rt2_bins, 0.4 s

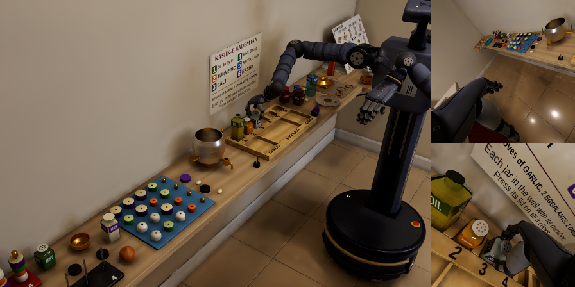R 375 -590 82, -12 -2 -99, 0 -100 2, 44, tips 15 17 124, 23 76 125, 6 76 125, -10 43 56, -22 41 51. L 546 15 367, 0 0 -100, -93 37 0, 96, tips 15 12 123, 21 -106 124, 4 -106 125, -13 -107 122, -28 -104 102. Base. Camera 2109 464 1192, -68 -51 -53, -60 80 1

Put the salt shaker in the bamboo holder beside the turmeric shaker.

0 128 128 124 128 128 128 178 128 128 128 128 128 128 128 128 128 128 128 128 128 128 128 128 128 128 128 128 128 0 128 128 128 128 128 128 128 128 128 128 128 128 128 128 128 128 128 128
